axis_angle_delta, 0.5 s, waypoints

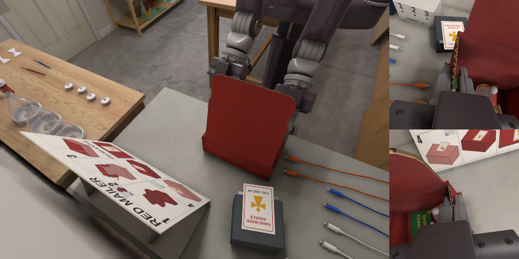R 555 -97 185, 72 -4 -69, -9 -100 -3, 6. L 554 92 162, 80 7 -59, 10 -99 2, 16. Base. Camera 906 90 615, -47 -36 -80, -52 85 -8

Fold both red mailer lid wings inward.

right position: -1.9 -0.4 -1.6; rotation: -0.05 -0.99 0.14 11.3; gripper: 0.0
left position: -2.4 0.1 -3.5; rotation: 0.08 -1.00 -0.03 23.7; gripper: 0.0
base: 0.0 0.0 0.0
